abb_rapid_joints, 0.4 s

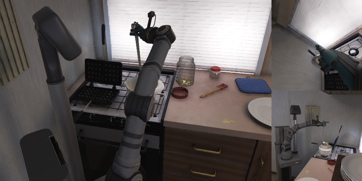R joints -22 18 20 52 62 71 47, 312 427 390, -73 68 3, 62 68 -39, 0, tips 54 81 67, 19 36 48, 4 39 46. Torso joints 425. Camera -168 -510 730, 42 74 -52, 86 -50 -3
MoveAbsJ [-21.6,18.2,20.3,52.0,61.6,71.0,46.8], vmax, fine, tool0;
g_MoveTo 0.0;
Set_thumb [53.7,81.0,66.5];
Set_index [18.7,36.2,47.7];
Set_middle [4.2,38.6,45.9];
Set_torso [424.6];

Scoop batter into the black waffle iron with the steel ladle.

MoveAbsJ [-23.0,5.3,24.0,70.8,65.9,63.1,31.9], vmax, fine, tool0;
Set_thumb [54.5,80.5,66.5];
Set_index [19.1,38.8,46.5];
Set_middle [4.2,41.9,43.9];
